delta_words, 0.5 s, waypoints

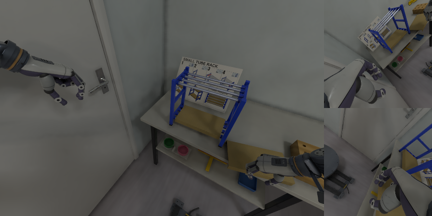R 386 555 206, 5 100 -4, -84 6 53, 40, tips 15 19 124, 24 74 125, 6 74 125, -10 40 66, -22 39 60. L -288 252 335, 0 100 0, -71 0 -71, 30, tips 15 -24 125, 24 -69 125, 6 -69 125, -10 -40 66, -21 -40 59. Base. Camera 631, 0 66 75, 100 0 0

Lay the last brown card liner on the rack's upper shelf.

R right 2 down 14 away 3 tipaway 6 ccw 5 tipleft 9 open 1t500500500i500500500m500500500r500500500l500500500 L right 0t500501500i500500500m500500500r500500500l500500500 B500500500
